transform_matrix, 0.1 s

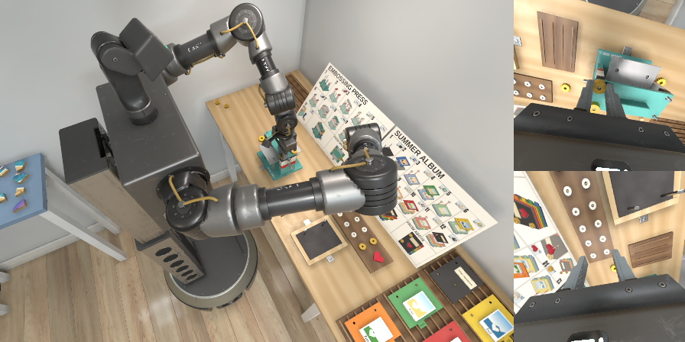R 571 -257 154, 0 0 -100, -99 12 1, 46. L 452 -17 154, 0 -1 -100, 3 100 -1, 22. Base. Camera 97 -557 1027, 22 50 -84, 89 -45 -4
right matrix: -0.119 -0.993 -0.005 0.571 -0.993 0.119 0.002 -0.257 -0.001 0.005 -1.000 0.154; gripper: 0.046
left matrix: -0.999 0.034 0.000 0.452 0.034 0.999 -0.007 -0.017 0.000 -0.007 -1.000 0.154; gripper: 0.022
base: 0.000 0.000 0.000

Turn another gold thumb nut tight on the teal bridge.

right matrix: -0.119 -0.993 -0.005 0.571 -0.993 0.119 0.002 -0.257 -0.002 0.006 -1.000 0.154
left matrix: -1.000 0.030 0.000 0.453 0.030 1.000 -0.006 -0.017 0.000 -0.006 -1.000 0.155; gripper: 0.032
